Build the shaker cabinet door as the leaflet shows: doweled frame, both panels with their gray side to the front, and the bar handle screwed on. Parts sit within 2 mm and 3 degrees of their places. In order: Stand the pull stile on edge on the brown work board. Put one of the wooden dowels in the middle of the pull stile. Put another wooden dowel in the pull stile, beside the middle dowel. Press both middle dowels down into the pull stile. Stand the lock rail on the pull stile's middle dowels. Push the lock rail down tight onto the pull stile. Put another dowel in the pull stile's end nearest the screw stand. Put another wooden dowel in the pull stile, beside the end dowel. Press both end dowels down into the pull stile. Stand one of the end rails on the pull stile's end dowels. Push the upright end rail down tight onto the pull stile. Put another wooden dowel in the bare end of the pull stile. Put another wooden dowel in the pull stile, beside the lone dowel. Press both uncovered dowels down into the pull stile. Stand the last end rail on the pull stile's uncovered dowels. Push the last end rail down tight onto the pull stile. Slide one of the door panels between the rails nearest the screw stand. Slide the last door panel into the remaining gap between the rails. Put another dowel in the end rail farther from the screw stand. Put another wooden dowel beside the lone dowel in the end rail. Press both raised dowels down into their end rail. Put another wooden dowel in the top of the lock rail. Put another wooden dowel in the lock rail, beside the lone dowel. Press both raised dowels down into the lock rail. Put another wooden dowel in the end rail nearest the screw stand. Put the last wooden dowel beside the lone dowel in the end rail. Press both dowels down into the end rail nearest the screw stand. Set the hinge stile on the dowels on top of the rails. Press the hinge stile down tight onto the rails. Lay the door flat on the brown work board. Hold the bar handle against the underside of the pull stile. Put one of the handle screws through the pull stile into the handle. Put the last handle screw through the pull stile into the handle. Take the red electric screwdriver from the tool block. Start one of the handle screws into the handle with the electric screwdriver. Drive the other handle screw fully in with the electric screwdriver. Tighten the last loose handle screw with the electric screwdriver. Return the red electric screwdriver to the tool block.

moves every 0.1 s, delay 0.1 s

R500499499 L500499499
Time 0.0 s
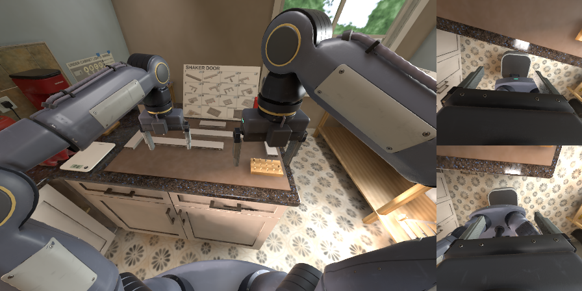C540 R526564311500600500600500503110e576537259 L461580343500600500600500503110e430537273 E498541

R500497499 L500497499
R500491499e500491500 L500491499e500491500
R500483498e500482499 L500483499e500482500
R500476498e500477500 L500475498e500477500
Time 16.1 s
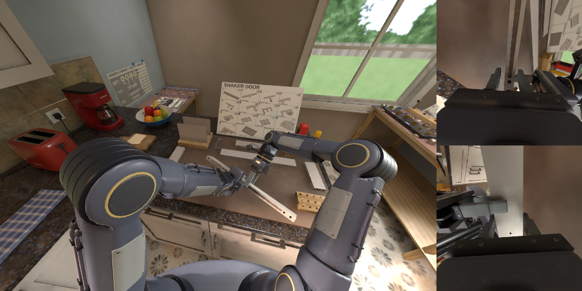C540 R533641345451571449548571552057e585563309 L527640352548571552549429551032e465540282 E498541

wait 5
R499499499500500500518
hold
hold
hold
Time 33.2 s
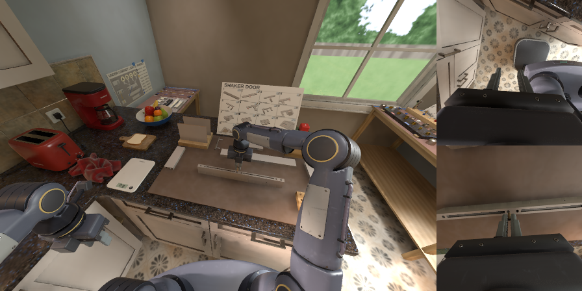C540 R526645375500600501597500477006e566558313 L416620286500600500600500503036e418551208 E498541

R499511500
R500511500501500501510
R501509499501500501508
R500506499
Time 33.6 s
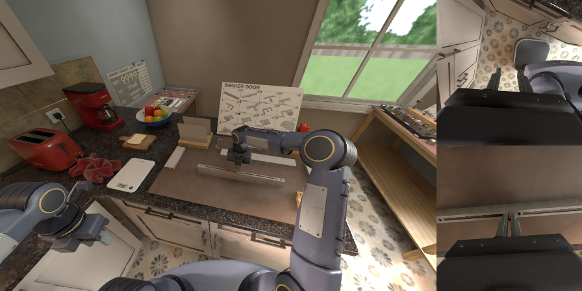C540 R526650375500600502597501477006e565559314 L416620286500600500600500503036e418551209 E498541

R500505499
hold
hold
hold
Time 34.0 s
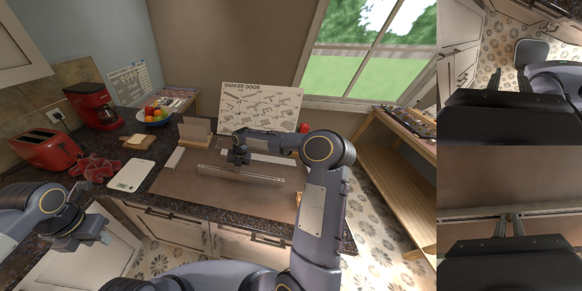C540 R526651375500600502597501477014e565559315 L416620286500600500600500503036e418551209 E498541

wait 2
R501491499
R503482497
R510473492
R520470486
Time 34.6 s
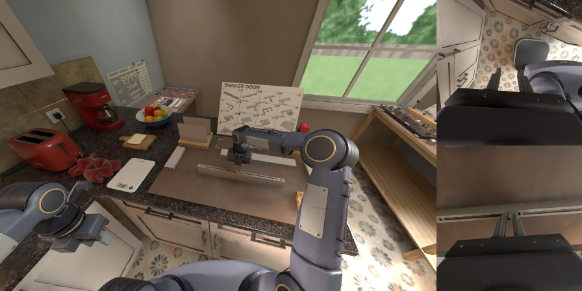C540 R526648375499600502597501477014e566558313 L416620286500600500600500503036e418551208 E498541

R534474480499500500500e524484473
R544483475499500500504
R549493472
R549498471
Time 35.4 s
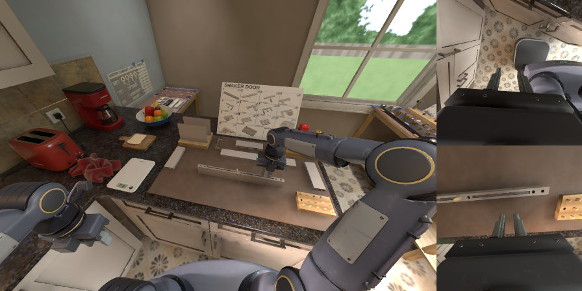C540 R558639356499600501597501478018e582546288 L416620286500600500600500503036e418551209 E498541

R548514472
R547514473
R547513472500500499500
R546512472
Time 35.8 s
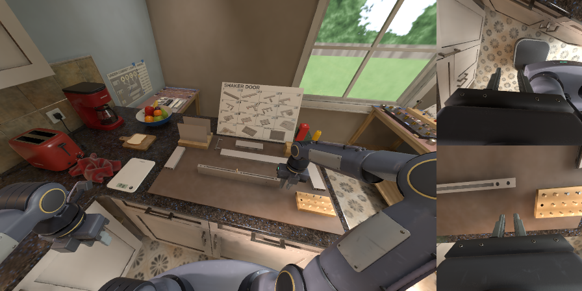C540 R578645344499600501597501478018e586544278 L416620286500600500600500503036e418551209 E498541

R543511473500501499500
R538511476
R525514485
R510516494
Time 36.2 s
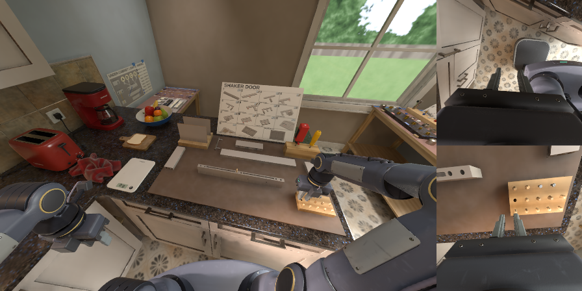C540 R596650333500600501597500477018e587543272 L416620286500600500600500503036e418551209 E498541

R501511499
hold
hold
hold
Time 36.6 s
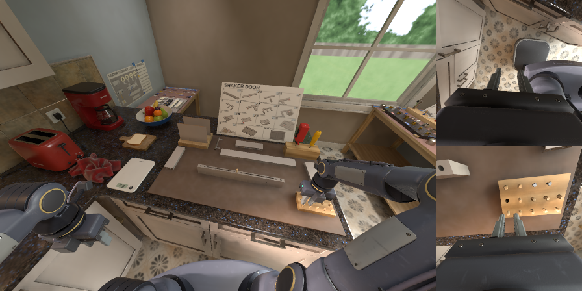C540 R599655332500600501597500477018e588544274 L416620286500600500600500503036e418551209 E498541

hold
hold
R499500500
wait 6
R499505500
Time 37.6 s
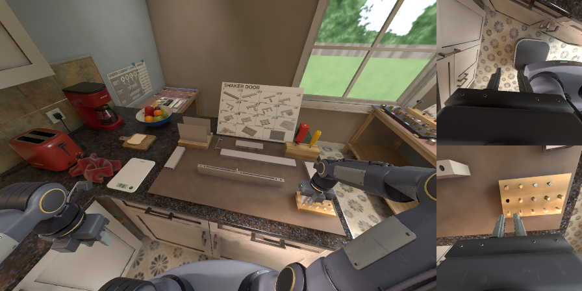C540 R598655332500600501597500477018e588544274 L416620286500600500600500503036e418551209 E498541

R499511500
R499514500
R500513499
R500508499
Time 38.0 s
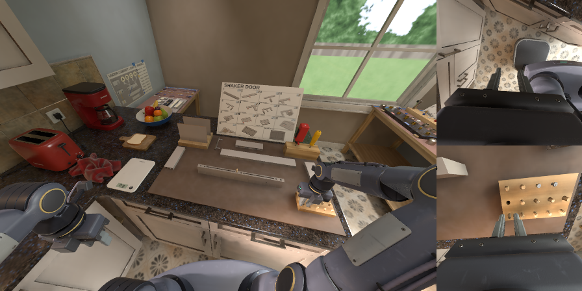C540 R598660332500600500597500477018e590546276 L416620286500600500600500503036e418551209 E498541

hold
hold
R500499500500500500482
hold
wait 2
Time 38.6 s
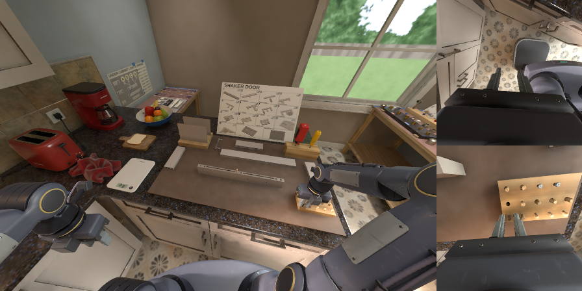C540 R598661332500600500597500477018e590546277 L416620286500600500600500503036e418551209 E498541

hold
hold
hold
hold
R500491499
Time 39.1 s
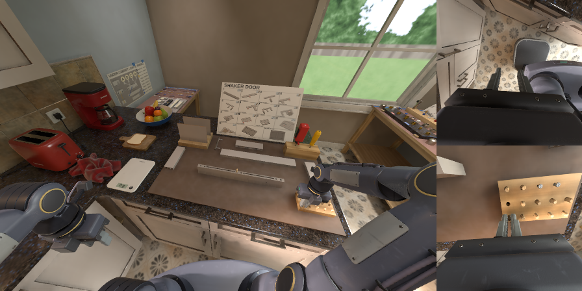C540 R598661332500600500597500477006e590546277 L416620286500600500600500503036e418551209 E498541

R499482499
R496472501
R491468505
R479466512
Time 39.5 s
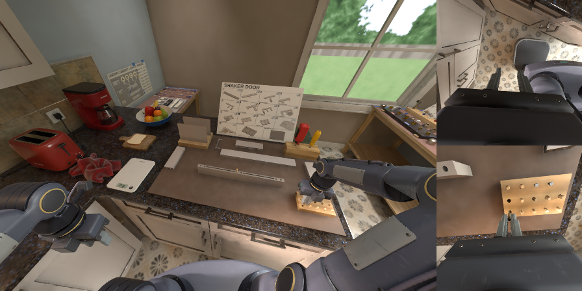C540 R597653333500600501597500477006e588544274 L416620286500600500600500503036e418551209 E498541

R468467519
R460469524
R456470526
R454475527e499504516
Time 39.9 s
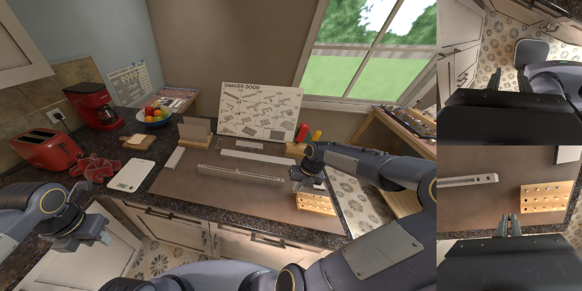C540 R584639341500600500597500477006e584542272 L416620286500600500600500503036e418551209 E498541

R454480527
R453486529
R452491529
R451498529
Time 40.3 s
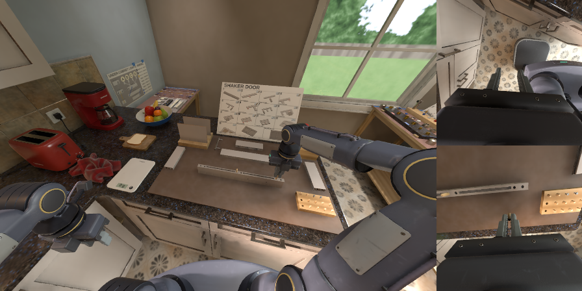C540 R564631353500600500597500477006e583544281 L416620286500600500600500503036e418551209 E498541

R451504529
R452510529
R453515527
R457521524
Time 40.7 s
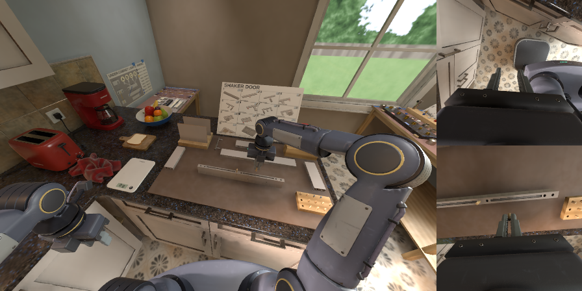C540 R544634366500600500597500477006e577549297 L416620286500600500600500503036e418551209 E498541

R466523520
R480522512
R492519505
R499511500
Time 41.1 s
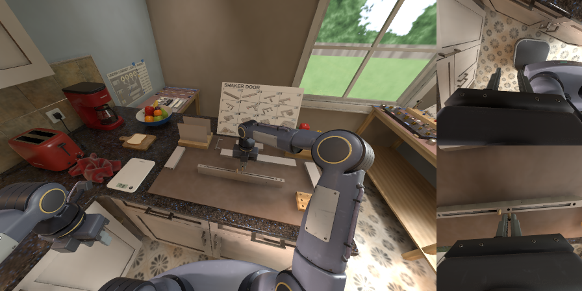C540 R532643373500600500597500477006e570556310 L416620286500600500600500503036e418551208 E498541

hold
hold
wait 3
R502499498
hold
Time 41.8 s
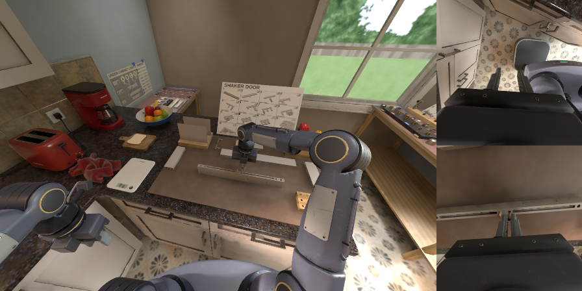C540 R532645373500600500597500477006e569557311 L416620286500600500600500503036e418551209 E498541

hold
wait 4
R499504499501500500500
R499509500
R499511500501500500500
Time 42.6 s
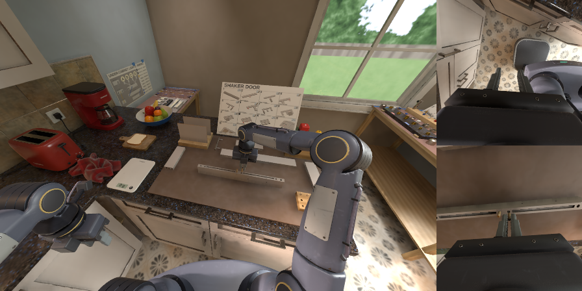C540 R532646373500600501597500477006e569557311 L416620286500600500600500503036e418551209 E498541

R500511500501500500510
R500509499501500500508
R500508499
hold
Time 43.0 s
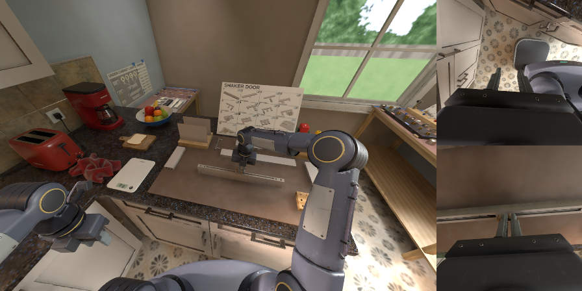C540 R531650374500600502597500477006e569558312 L416620286500600500600500503036e418551209 E498541

hold
hold
hold
hold
R501493499
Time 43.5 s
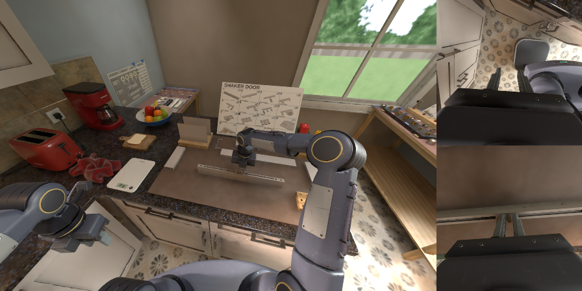C540 R531651374500600502597500477014e569559313 L416620286500600500600500503036e418551208 E498541

R500487499e503498497
R495485499499500500500
R492490499498500500500
R492499500
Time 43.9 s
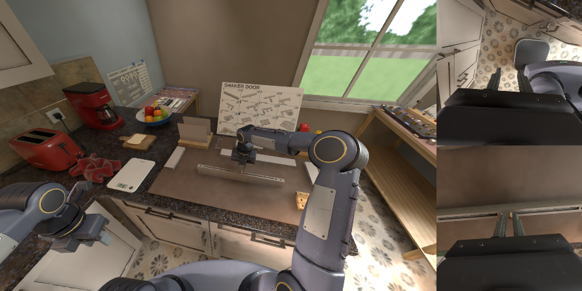C540 R530647374500600501597500477014e569558312 L416620286500600500600500503036e418551209 E498541

R496507500
R500511499
R500515498
R501516499
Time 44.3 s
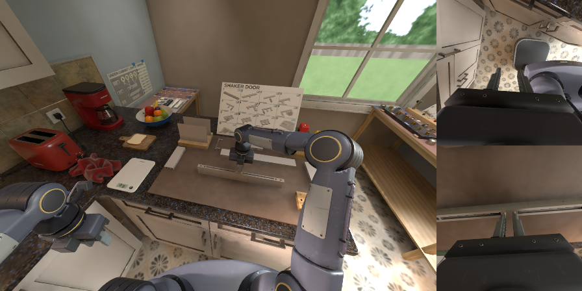C540 R528648374500600501597500477014e568559314 L416620286500600500600500503036e418551209 E498541

R502517498
R502517497
R502517497
hold
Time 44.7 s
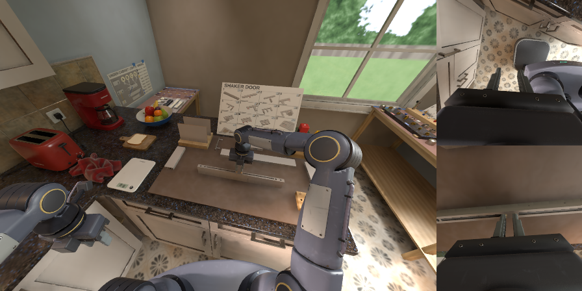C540 R528649375500600502597501477014e568559314 L416620286500600500600500503036e418551209 E498541

R502518496
R502518496
R503518496
hold
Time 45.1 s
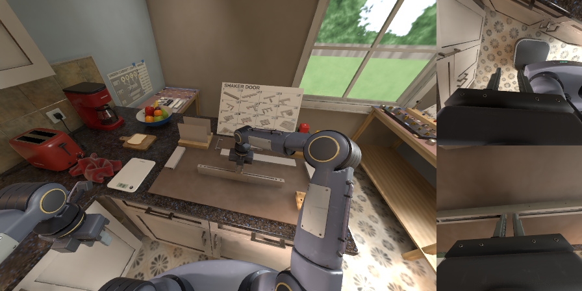C540 R528649375500600502597500477014e568559315 L416620286500600500600500503036e418551209 E498541

hold
hold
R502518496
R502519496
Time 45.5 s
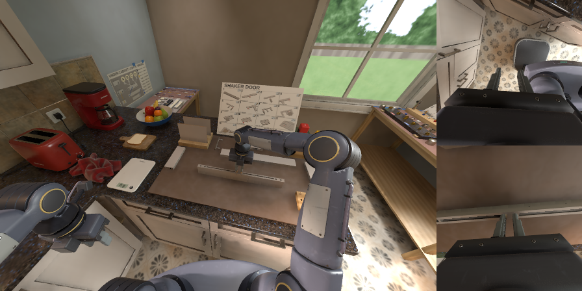C540 R528649375500600502597500477014e568559315 L416620286500600500600500503036e418551209 E498541

R502519496
hold
hold
hold
